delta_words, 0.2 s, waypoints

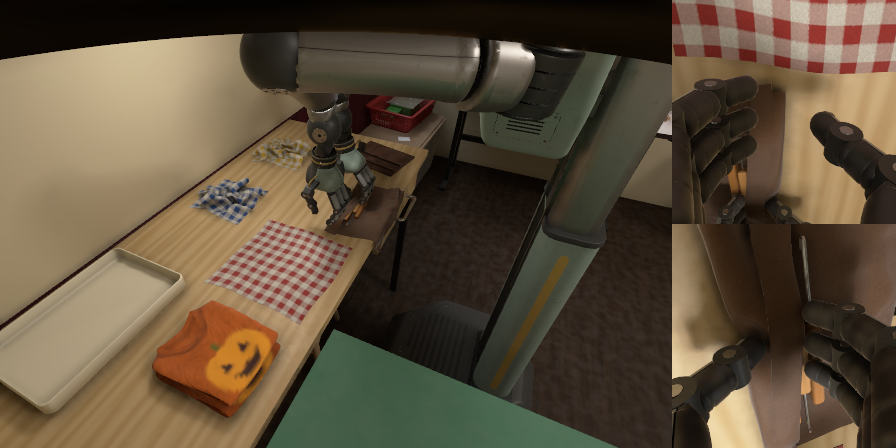R 66 639 901, 25 96 -12, 86 -28 -43, 25, tips 0 -22 145, 23 21 146, 0 21 146, -23 21 147. L -27 596 765, -1 100 1, -89 -2 46, 35, tips 0 27 145, 23 -26 146, 0 -26 147, -23 -26 146. Base. Camera 1446, 0 64 77, 100 -1 0

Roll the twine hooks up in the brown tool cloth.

R right 2 near 1 tipright 2 close 5t500502500i500498500m500498500r500498500 L right 0 open 1t500500500i500500500m500500500r500500500 B500500500
